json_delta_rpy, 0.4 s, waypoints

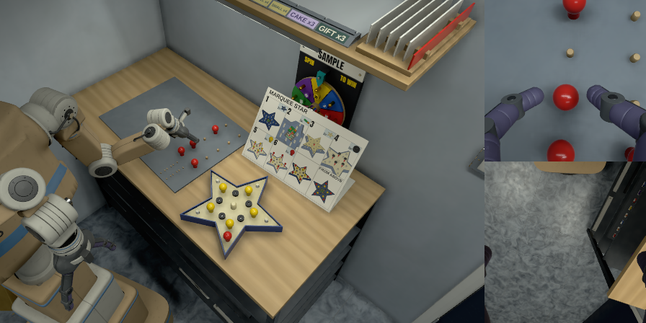R 347 -21 363, 0 0 -100, 0 100 0, 126, tips 0 -74 146, 0 74 147. L 188 664 73, 14 53 -84, 96 -27 0, 38, tips 0 27 146, 0 -27 147. Base. Camera 777 -189 1158, -25 58 -77, 91 41 1

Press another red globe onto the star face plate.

{"right": {"rotation": {"roll": 0.0, "pitch": 0.1, "yaw": 0.0}}, "left": {"position": {"x": 0.1, "y": 0.7, "z": -17.4}, "thumb": {"thumb_x": 0.0, "thumb_y": 0.1, "thumb_z": -0.1}, "index": {"index_x": 0.0, "index_y": 0.1, "index_z": 0.1}}, "base": {"forward": 0.1, "left": 0.0, "turn_left": 0.0}}
